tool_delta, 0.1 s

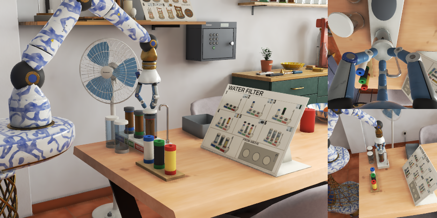R -60 323 1656, 0 100 0, 100 0 9, 24, tips 0 -20 147, 18 10 147, -17 10 146. Base. Camera 519, 0 20 98, 100 0 0

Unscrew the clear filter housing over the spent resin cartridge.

R500500500500500557499t500500500i500500500m500500501
